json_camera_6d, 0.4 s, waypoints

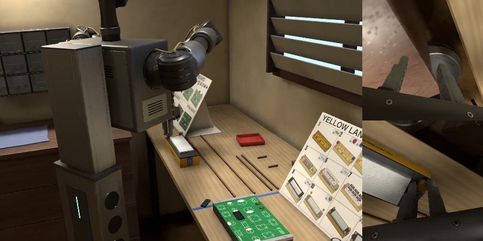R -57 54 1642, 5 95 32, -84 -14 53, 16. L -252 -22 1771, 5 95 32, 90 10 -43, 47. Base. Camera 1415, -6 -95 -32
{"right": {"position": [-0.057, 0.054, 1.642], "rotation": [-0.544, 0.296, -0.785, -0.838, -0.136, 0.529], "gripper": 0.016}, "left": {"position": [-0.252, -0.022, 1.771], "rotation": [0.438, -0.313, 0.843, 0.897, 0.095, -0.431], "gripper": 0.047}, "base": [0.000, 0.000, 0.000]}

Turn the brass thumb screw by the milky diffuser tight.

{"right": {"position": [-0.057, 0.054, 1.642], "rotation": [-0.972, 0.124, -0.201, -0.230, -0.303, 0.925], "gripper": 0.000}, "left": {"position": [-0.252, -0.022, 1.771], "rotation": [0.438, -0.313, 0.843, 0.897, 0.096, -0.431], "gripper": 0.047}, "base": [0.000, 0.000, 0.001]}
